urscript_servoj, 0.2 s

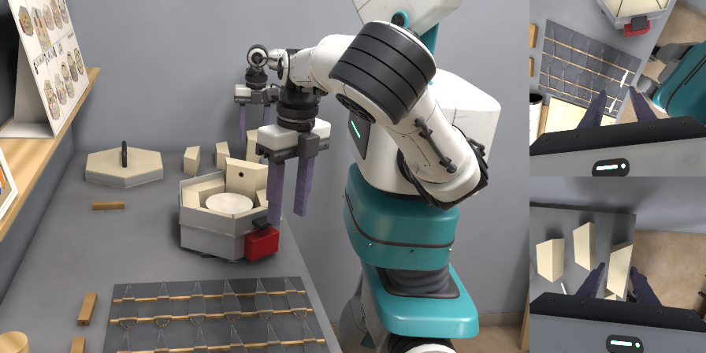R joints 107 93 -104 92 -91 93 -96, 353 -574 965, -1 0 -100, -100 -9 1, 59. L joints 138 41 -111 134 -55 77 32, 278 140 1077, 0 0 -100, -77 -64 0, 53. Torso joints 391. Base. Camera 342 937 1493, -2 -92 -40, -100 -1 7
servoj([1.8618, 1.6210, -1.8205, 1.6108, -1.5837, 1.6196, -1.6738]) # right
rq_move(138) # right
servoj([2.4083, 0.7157, -1.9339, 2.3323, -0.9604, 1.3367, 0.5547]) # left
rq_move(150) # left
set_torso([0.391])
set_base([0.000, 0.000, 0.0000])

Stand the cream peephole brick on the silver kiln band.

servoj([1.8594, 1.6219, -1.8216, 1.6113, -1.5841, 1.6156, -1.6739]) # right
rq_move(218) # right
